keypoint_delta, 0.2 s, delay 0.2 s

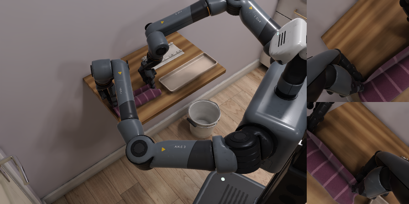R -24 1004 906, 25 90 -35, -65 42 63, 0, tips 15 41 124, 24 50 125, 6 52 123, -14 43 57. L -178 1008 817, 26 90 -34, 44 -42 -79, 0, tips 16 -40 124, 24 -51 125, 6 -48 124, -14 -43 56. Base. Camera 1887, -1 78 63, 100 1 0

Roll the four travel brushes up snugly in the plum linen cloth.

R500500502492506507492504508t502507497i500505501m500506500r500499503 L498500502494506508493504509t502492496i500497500m500493500r500501503 B500500500
